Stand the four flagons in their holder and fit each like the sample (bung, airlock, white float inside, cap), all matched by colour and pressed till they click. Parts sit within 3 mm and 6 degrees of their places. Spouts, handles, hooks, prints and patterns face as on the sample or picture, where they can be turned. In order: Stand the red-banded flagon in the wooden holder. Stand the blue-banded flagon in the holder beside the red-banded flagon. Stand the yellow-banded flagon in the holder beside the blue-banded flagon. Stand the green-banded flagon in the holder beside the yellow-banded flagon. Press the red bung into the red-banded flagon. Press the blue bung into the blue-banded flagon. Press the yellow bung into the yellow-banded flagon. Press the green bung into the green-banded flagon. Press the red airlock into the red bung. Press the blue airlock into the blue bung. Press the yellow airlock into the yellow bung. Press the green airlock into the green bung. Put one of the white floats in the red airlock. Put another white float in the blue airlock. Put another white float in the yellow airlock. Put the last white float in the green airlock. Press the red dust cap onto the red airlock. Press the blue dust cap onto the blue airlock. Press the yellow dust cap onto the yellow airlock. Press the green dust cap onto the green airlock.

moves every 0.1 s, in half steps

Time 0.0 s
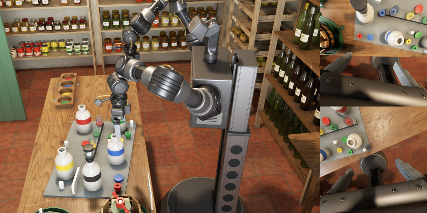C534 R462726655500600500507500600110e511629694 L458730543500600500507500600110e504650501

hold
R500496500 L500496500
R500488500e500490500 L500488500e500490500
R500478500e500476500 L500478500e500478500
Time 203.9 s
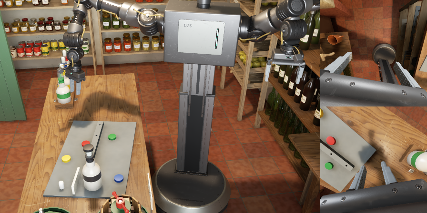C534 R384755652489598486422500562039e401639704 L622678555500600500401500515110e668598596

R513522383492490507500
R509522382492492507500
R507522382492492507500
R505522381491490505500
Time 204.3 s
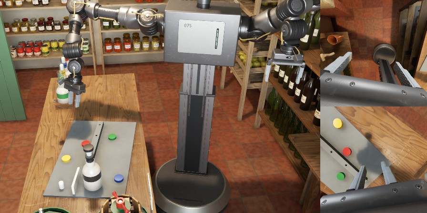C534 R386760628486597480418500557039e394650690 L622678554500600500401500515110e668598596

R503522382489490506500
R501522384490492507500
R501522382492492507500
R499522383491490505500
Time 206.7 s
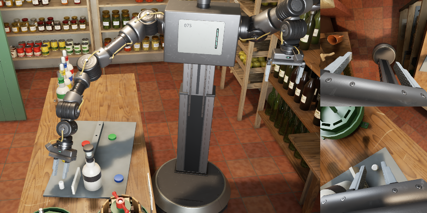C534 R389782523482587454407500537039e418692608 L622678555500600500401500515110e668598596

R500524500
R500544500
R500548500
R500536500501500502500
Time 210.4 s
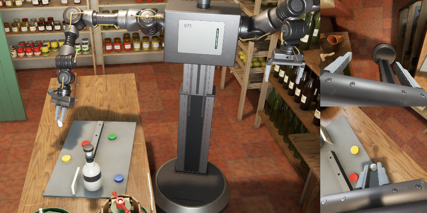C534 R373763606481587454407500538020e392657681 L622678555500600500401500515110e668598596

R477472612
R479472612500502500500e520446565
R478472610e522448558
R478472610e524448551
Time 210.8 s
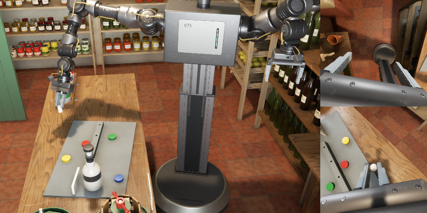C534 R368758626481587454408500539020e396646694 L622678554500600500401500515110e668598596

R477474612e525452547
R477472608
R478472610
R477472612
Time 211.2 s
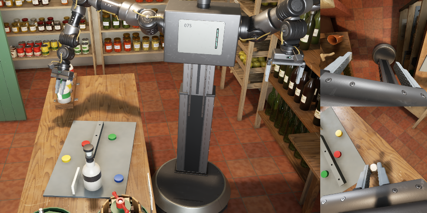C534 R363752651481587454408500539020e401636703 L622678555500600500401500515110e668598596

R476472610
R477470608
R482466590500502500500
R486458567
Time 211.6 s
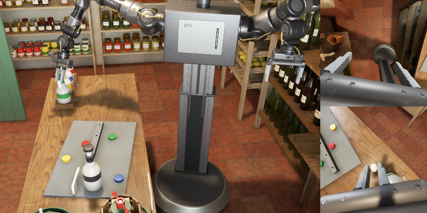C534 R359746671481587454408500539020e407631710 L622678555500600500401500515110e668598596

R492432542
R495412525
R496428528
R491460545
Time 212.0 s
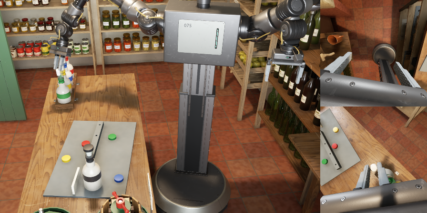C534 R357731680480587455408500539020e413621714 L622678554500600500401500515110e668598596

R486492563
R483510572
R486520561
R492520540
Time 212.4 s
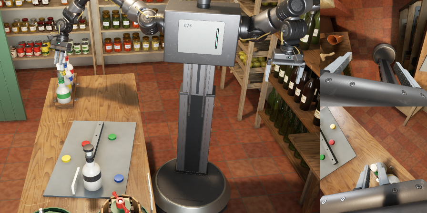C534 R355731692481587454408500539020e415624719 L622678555500600500401500515110e668598596

R497512518
hold
hold
hold
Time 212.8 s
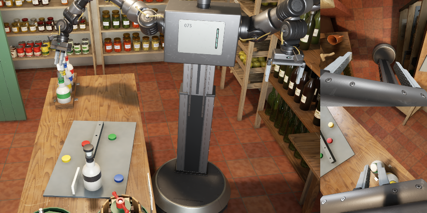C534 R354733696480587454408500539020e415626720 L622679554500600500401500515110e668598596

hold
R499526503
R499546503
R500544500
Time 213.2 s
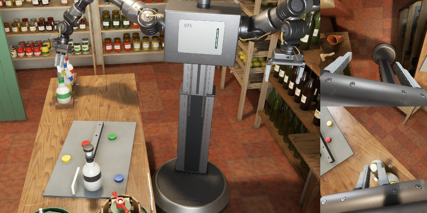C534 R354737696481587454408500539020e413630720 L622678555500600500401500515110e668598596

R501526502
R501514502
R500510500
R502508499
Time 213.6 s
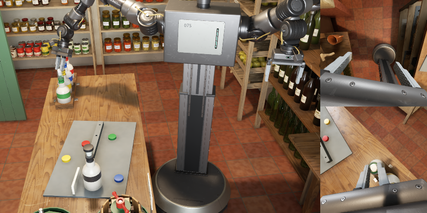C534 R354741696480587454408500539020e412633720 L621678555500600500401500515110e668598596

R502508499
R500504500
hold
hold
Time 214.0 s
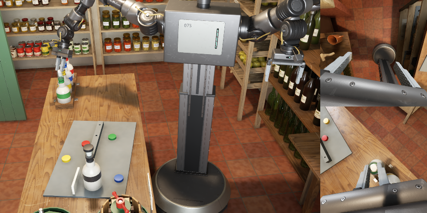C534 R354743696480587454408500539020e412634720 L622678555500600500401500515110e668598596

hold
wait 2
R500500500500500500510
hold
hold
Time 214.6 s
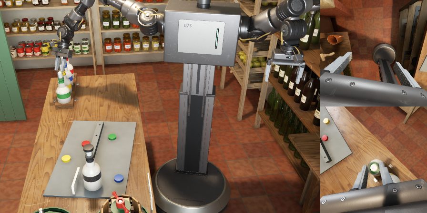C534 R354743696480587454408500539030e412634720 L622678555500600500401500515110e668598596

hold
R507488502
R514468506500498500500
R540456513500490500500
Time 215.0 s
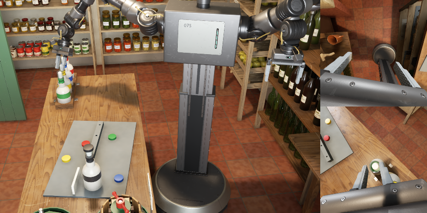C534 R356739697481587454408500538030e413631721 L621678555500600500401500515110e668598596

R574458516502480499500e528442504
R590482512502474499500e520454496
R582514499502472499500e501484491
R567540481502468499531e486508488
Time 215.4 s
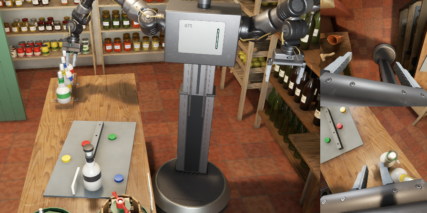C534 R373737698489588453402499521030e417623720 L622679555500600500401500515110e668598596

R559552467504464499500
R555550455503462497500
R550542446504460499500
R545536436504460501500
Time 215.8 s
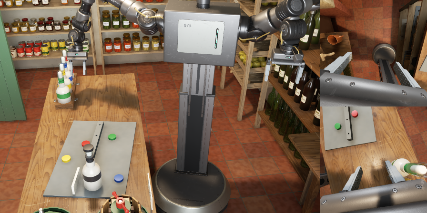C534 R383747688502589454400499493061e411626714 L621678555500600500401500515110e668598596

R539534431504460501500
R533534425504460501500
R526536423504460501500
R522538418504462501500
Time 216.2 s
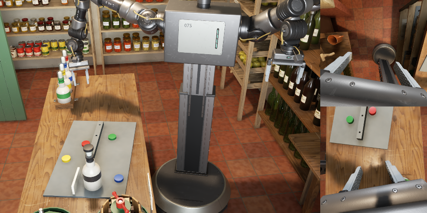C534 R390754673514590460406499465061e403630703 L622678555500600500401500515110e668598596

R519538414504462501500
R518538410503460501500
R517538407503460501500
R516540405503460503500
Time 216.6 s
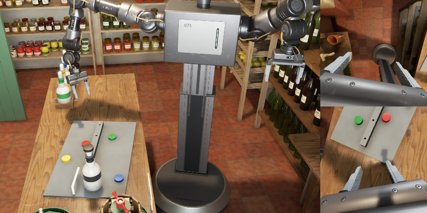C534 R393762654524591467419500441061e397637692 L622678555500600500401500515110e668598596

R515542401503460503500
R512544398503462503500
R513546395503462503500
R514546393503462503500
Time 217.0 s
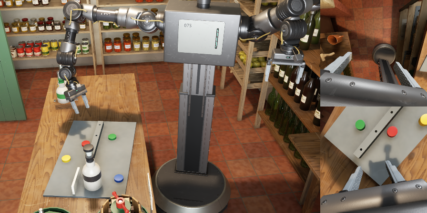C534 R396772633530593477439500421061e392651682 L621678555500600500401500515110e668598596

R515546395503462503500
R517544394503464503500
R520546397501466504500
R522542403501470504500
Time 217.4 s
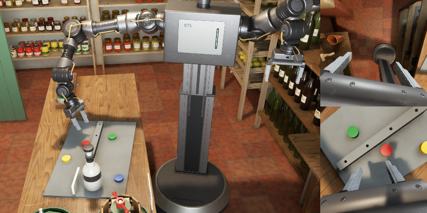C534 R400781611533593486461500408061e392672668 L622678554500600500401500515110e668598596

R524538415501474504500
R521532433501480504500
R517526455501488502500
R511518474501494502500
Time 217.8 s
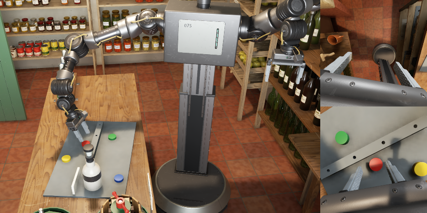C534 R404787599533594490472500404061e395685654 L622679554500600500401500515110e668598596

R503508491
hold
R501500502500500500500
hold
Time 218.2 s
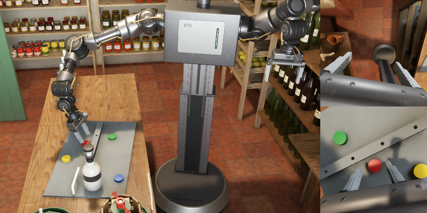C534 R404788598533594491473500404061e396686652 L622678555500600500401500515110e668598596

R500504500
R500524500
R500546500
R503548501
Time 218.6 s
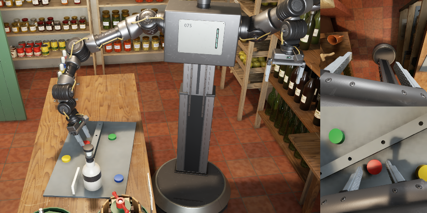C534 R404793598533594491473500404061e397689650 L622678555500600500401500515110e668598596

R500536500
R500518500
hold
R501500502
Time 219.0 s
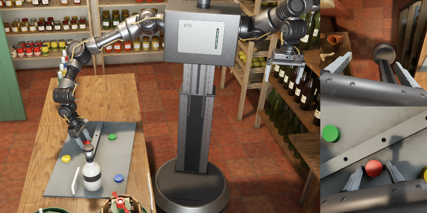C534 R404798598533594491473500404061e399692649 L622678554500600500401500515110e668598596

R500500500500500500468
hold
R500500500
hold
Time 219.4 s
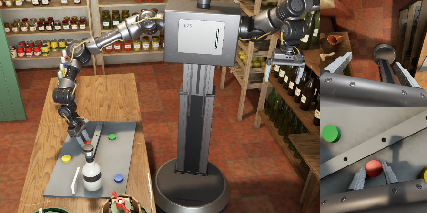C534 R404798598533594491473500404042e399692649 L622678554500600500401500515110e668598596

hold
hold
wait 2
R496478508500504500500
R493456519500508500500
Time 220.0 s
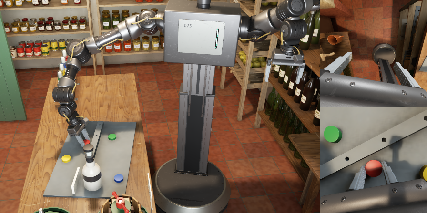C534 R404795599533594491472500404041e398691650 L621679554500600500401500515110e668598596

R485446545500518500500e473440561
R477452566500530500500
R473458575499538498500
R475462569499540498500
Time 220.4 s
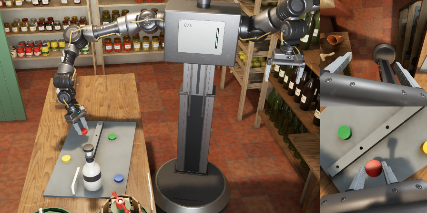C534 R399786612530594484452500412041e393678664 L622678555500600500401500515110e668598596

R478464564499540498500
R479466559500538500500
R480468557500538500500
R479468555500540500500
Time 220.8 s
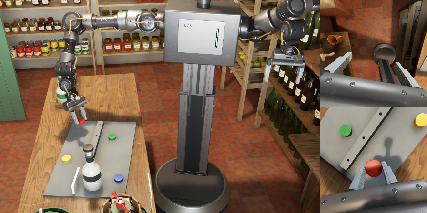C534 R395779624524594476429500429041e391664675 L622679554500600500401500515110e668598596

R479472553500540500500
R478472551500538500500
R480474548500538500500
R481474546500538500500
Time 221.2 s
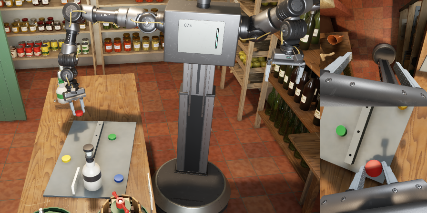C534 R391773634517594470413500451041e392652680 L622678555500600500401500515110e668598596

R481474548500540500500
R483474547500540500500e509460522
R483476545500538500500e510466524
R483476545498538501500
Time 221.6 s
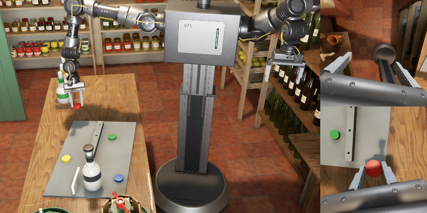C534 R388769642509594467403500474041e394644684 L622679554500600500401500515110e668598596

R481476546500538500500
R481476546500540500500
R482476543500540500500
R482476543500538500500
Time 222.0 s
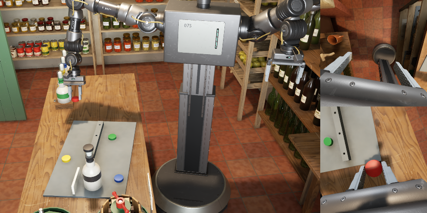C534 R383763653498594466400500506041e396637688 L622678554500600500401500515110e668598596

R482478543500538500500
R481476546500540500500
R483476545500540500500
R483476545500540500500
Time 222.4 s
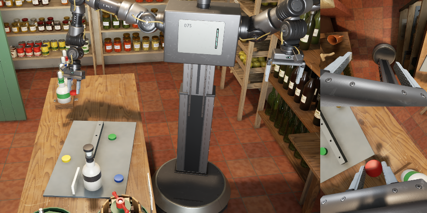C534 R379758662489594468406500534041e398632691 L622678555500600500401500515110e668598596

R483478545500538500500
R484478543500536500500
R488486529500524500500
R495494512
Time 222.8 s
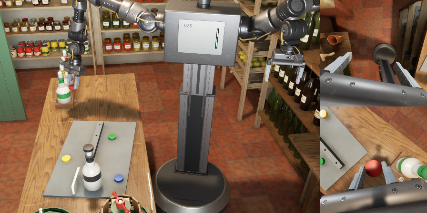C534 R377755669482594470415500552041e400627694 L622678555500600500401500515110e668598596

hold
hold
hold
R495490518500516500500
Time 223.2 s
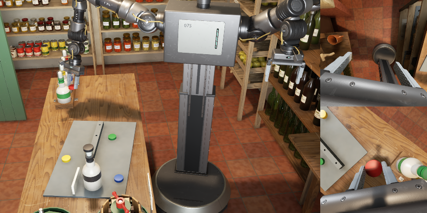C534 R377754669482594471415500553041e400627694 L621678554500600500401500515110e668598596

R487480538503532501500
R484474549501538502500
R484476549500538500500
R482476550500540500500
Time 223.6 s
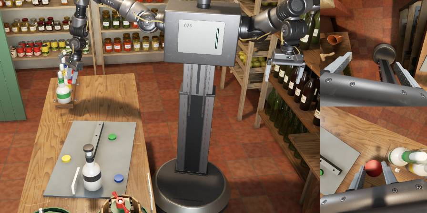C534 R373750679475594477432500574041e403623696 L622678555500600500401500515110e668598596

R482474550500540500500
R481468552500540500500
R483464552500540500500
R483464553502538499500
